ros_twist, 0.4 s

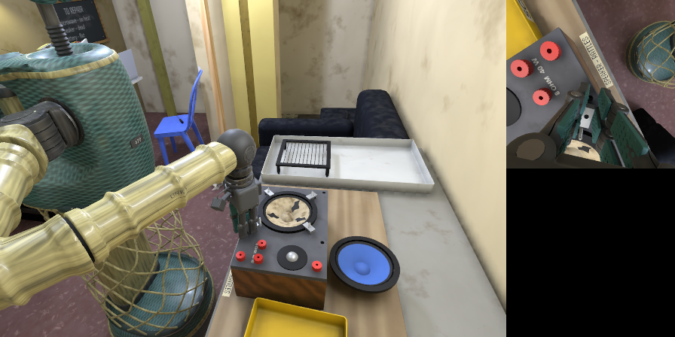R 633 -185 1021, -1 -1 -100, -76 65 0, 15. Base. Camera 854 -664 1551, -30 78 -56, 95 31 -8

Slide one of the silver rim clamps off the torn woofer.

twist: {linear: {x: 0.000, y: 0.000, z: -0.003}, angular: {x: 0.00, y: 0.00, z: 0.01}}
gripper: {position: 0.000}
cmd_vel: {linear: {x: 0.000, y: 0.000}, angular: {z: 0.000}}
